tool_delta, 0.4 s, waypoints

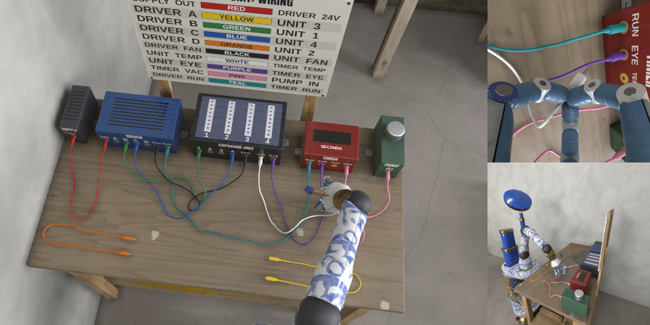R 256 1394 532, -14 88 45, 72 -23 66, 1, tips 0 -9 133, 5 3 130, -8 7 133. Base. Camera 1478, 0 91 42, 100 0 0

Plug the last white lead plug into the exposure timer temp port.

R494534531459514537499t500509494i493496495m511492491 B500500500
